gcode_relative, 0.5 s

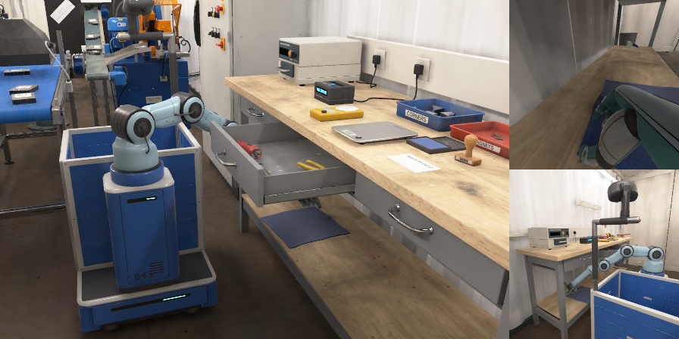R 21 877 289, -3 57 -82, 99 10 3, 36, tips 18 18 148, 18 93 149, 7 52 88, -12 48 79, -25 47 71. Camera 1983 -120 1301, -88 30 -36, 32 95 0

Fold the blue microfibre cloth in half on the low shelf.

G91 G1 X-1.0 Y5.8 Z-18.7 A0.0 B0.0 C0.0 S23.5
M100 (thumb) -0.6 4.0 0.2
M100 (index) 0.2 -6.0 0.2
M100 (middle) -0.2 -0.1 -0.3
M100 (ring) 0.1 0.4 1.1
M100 (little) 0.3 -1.0 0.1
